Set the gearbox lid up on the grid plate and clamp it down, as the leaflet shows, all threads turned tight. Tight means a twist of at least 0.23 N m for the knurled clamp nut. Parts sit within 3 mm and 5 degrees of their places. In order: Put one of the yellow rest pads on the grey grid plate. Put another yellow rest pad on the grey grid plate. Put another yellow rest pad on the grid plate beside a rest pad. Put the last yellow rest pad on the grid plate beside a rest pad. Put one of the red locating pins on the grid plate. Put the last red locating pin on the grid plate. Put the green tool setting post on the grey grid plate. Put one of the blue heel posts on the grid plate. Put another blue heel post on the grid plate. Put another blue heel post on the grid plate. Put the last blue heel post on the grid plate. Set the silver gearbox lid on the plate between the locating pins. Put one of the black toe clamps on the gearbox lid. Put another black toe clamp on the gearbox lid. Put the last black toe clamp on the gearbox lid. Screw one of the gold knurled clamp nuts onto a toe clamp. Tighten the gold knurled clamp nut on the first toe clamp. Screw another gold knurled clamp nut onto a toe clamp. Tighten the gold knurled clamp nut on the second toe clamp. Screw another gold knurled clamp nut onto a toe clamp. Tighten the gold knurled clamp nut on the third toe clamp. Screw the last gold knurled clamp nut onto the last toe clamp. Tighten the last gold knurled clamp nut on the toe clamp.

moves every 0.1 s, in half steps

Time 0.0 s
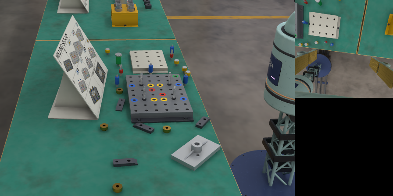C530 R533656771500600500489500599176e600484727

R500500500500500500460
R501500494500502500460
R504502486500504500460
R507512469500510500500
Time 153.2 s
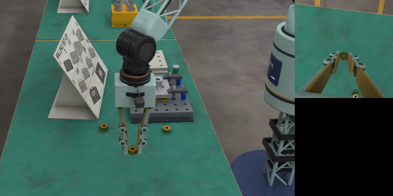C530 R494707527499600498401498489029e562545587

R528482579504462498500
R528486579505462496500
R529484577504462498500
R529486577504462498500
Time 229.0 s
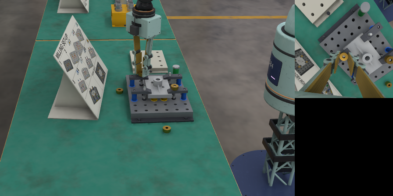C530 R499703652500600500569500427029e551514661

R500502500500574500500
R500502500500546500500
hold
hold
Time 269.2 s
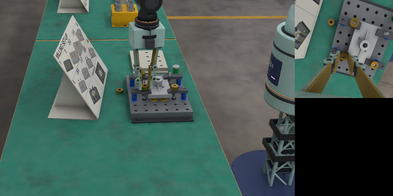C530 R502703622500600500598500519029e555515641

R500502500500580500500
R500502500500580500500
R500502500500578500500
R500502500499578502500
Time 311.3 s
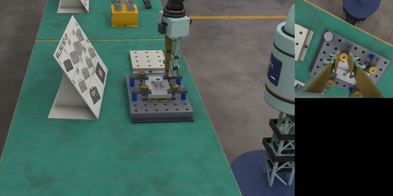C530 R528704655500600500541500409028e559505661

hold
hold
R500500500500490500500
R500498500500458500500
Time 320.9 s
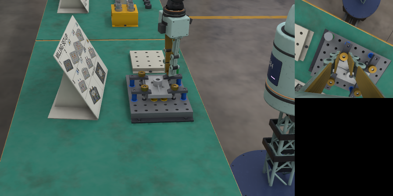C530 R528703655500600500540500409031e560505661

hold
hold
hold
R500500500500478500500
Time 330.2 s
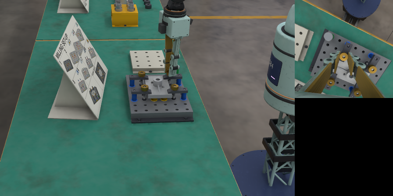C530 R528704655499600500540500408028e560505661

hold
R500500500500498500510
R500500500500500500509
R500500500500500500500
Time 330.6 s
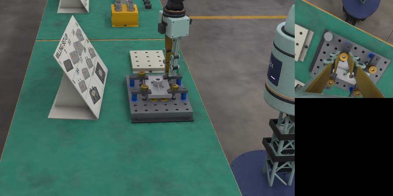C530 R528704655500600500540500408029e559505661

hold
R500500500500494500500
R500500500500466500500
R500500500500436500500
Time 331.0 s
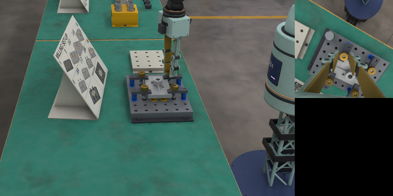C530 R528704655500600500551500414038e559505661

R500500500500422500500
R500500500500422500500
R500500500500422500500
R500500500500422500500
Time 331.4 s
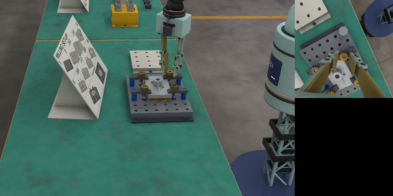C530 R528704655500600500587500451038e559505661

R500500500500422500500
R500500500500420500500
R500500500500420500500
R500500500500422500500
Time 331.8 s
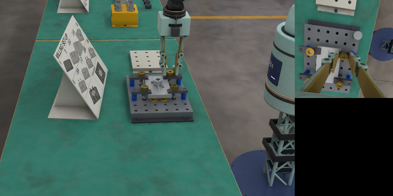C530 R528704655500600500599500511038e559505661

R500500500500422500500
R500500500500422500500
R500500500500422500500
R500500500500422500500
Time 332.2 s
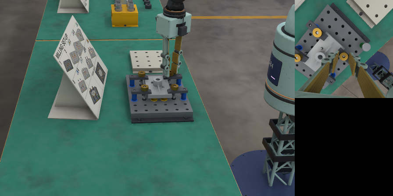C530 R528704655500600500570500572038e559505661

R500500500500422500500
R500500500500422500500
R500500500500422500500
R500500500500422500500
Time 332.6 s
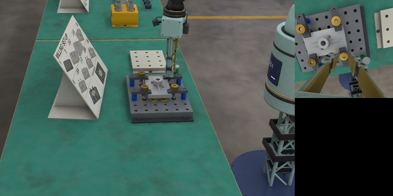C530 R529704655500600500523500597038e559505661

R500500500500422500500
R500500500500422500500
R500500500500422500500
R499500502500422500500
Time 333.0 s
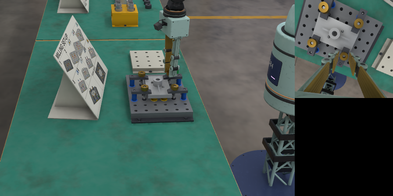C530 R529704655500600500456500590038e559505661

R499500502500420500500
R500500500500422500500
R501500498500422500500
R500500500500422500500
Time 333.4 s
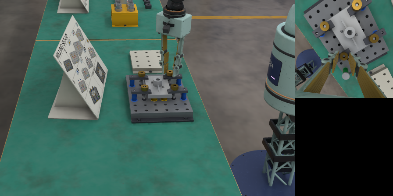C530 R528704655500600500412500548038e559505661

R500500500500422500500
R500500500500422500500
R500500500500420500500
R500500500500420500500
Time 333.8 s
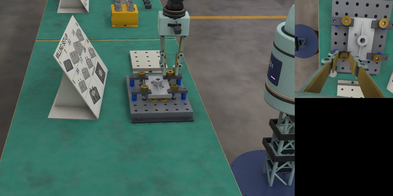C530 R528704655500600500401500488038e559505661

R500500500500422500500
R500500500500422500500
R500500500500422500500
R500500500500422500500
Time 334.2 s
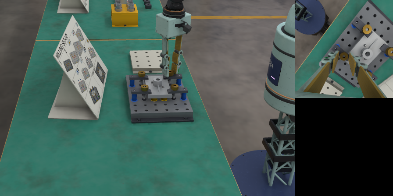C530 R528704655500600500426500433038e559505661

R500500500500422500500
R500500500500422500500
R500500500500422500500
R500500500500432500500
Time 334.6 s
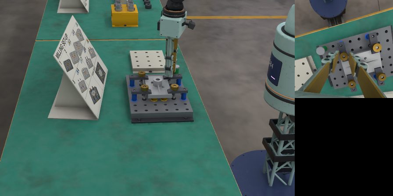C530 R528704655500600500478500402038e559505661

R500500500500462500500
hold
hold
R500500500500502500462
hold
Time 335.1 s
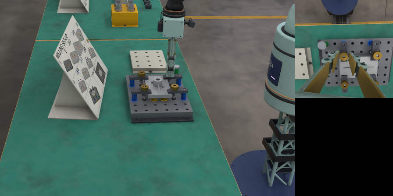C530 R528704655500600500494500400038e559505661

hold
hold
hold
hold
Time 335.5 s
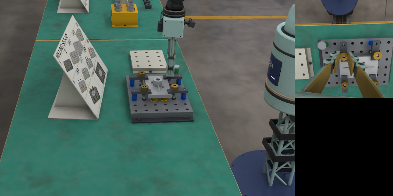C530 R528704655500600500494500400029e559505661

R500500500499510502500
R500500500499540502500
R500500500500568500500
R500500500498578499500
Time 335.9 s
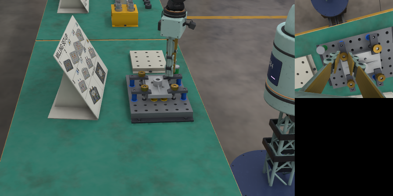C530 R528704655499600501473500404029e559505661

R500500500498580499500
R500500500502578501500
R500500500502578501500
R500500500498578499500
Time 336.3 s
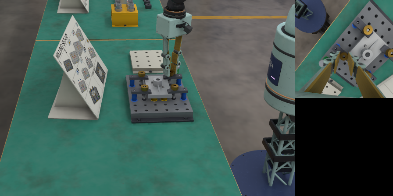C530 R528704655499600502418500443029e560505660

R500500500497578498500
R502500501502580501500
R500500500506580501500
R500500500500576500500
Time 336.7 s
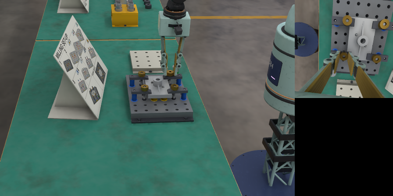C530 R528704655499600502400499501029e560505660

R500500500494578499500
R500500500500580500500
R500500500505580499500
R500500500503578499500
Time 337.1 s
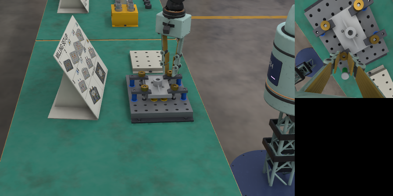C530 R528704655501600502419499559029e559506660

R500500500496578502500
R500500500499580502500
R500500500504578498500
R500500500500578500500
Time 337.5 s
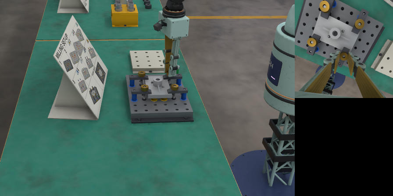C530 R528704655501600501467500594028e559506661

R500500500498578503500
R500500500500578500500
R500500500499578497500
R500500500500580500500
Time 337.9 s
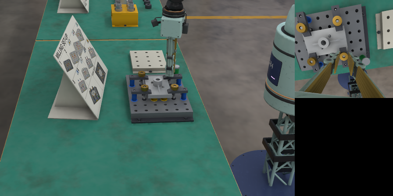C530 R528704655501600499528500596028e559506661

R500500500501580503500
R500500500500578500500
R500500500498576499500
R500500500500580500500
